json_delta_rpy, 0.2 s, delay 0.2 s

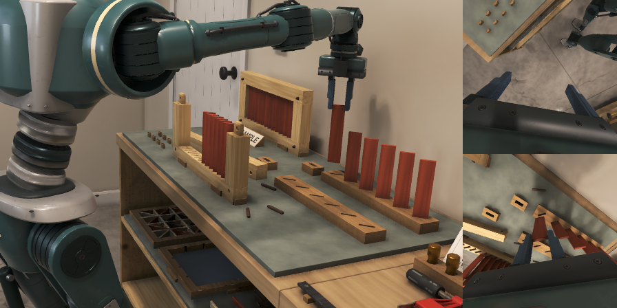R 632 -295 219, 0 0 -100, 37 -93 0, 31. L 330 363 272, 0 0 -100, -96 -27 0, 110. Base. Camera -611 -1037 484, 72 64 -27, 67 -74 4

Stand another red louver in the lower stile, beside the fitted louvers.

{"right": {"position": {"x": -31.1, "y": 34.4, "z": 3.8}, "grip": 0.00}}
